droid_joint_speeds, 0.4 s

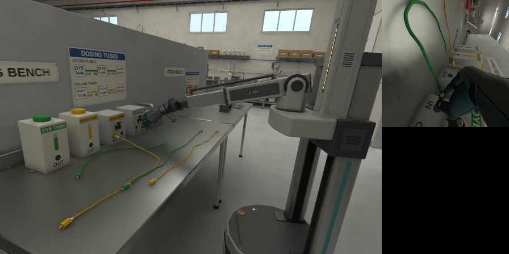R joints 11 75 209 60 -39 -140, 875 -63 71, 75 -22 -62, 28 96 0, 0, tips 17 36 123, 16 60 122, 7 32 70, -8 28 63, -17 31 56. Torso joints 682. Base. Camera 463 1175 443, 9 -96 -27, -99 -11 6

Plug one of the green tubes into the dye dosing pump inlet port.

[0.01, -0.01, 0.068, -0.01, 0.00, 0.02, 1.00, -0.001, 0.002, -0.001, 0.000, -0.002, 0.000, 0.000, 0.000, 0.000, 0.000, 0.000, 0.000, 0.000, 0.000, 0.000, 0.000, 0.000, 0.000, 0.000]
